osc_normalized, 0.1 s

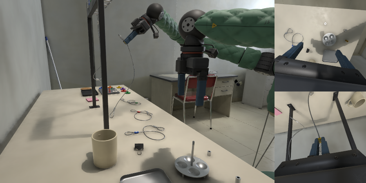R 993 -192 397, 72 12 -68, -19 98 -3, 9. L 849 202 211, 0 0 -100, 0 100 0, 110. Camera 1112 688 351, -19 -96 -23, -98 19 0

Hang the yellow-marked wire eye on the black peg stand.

[0.012, 0.045, 0.136, 0.020, -0.083, -0.008, 1.00, 0.000, 0.000, 0.000, 0.000, 0.000, 0.000, -1.00]
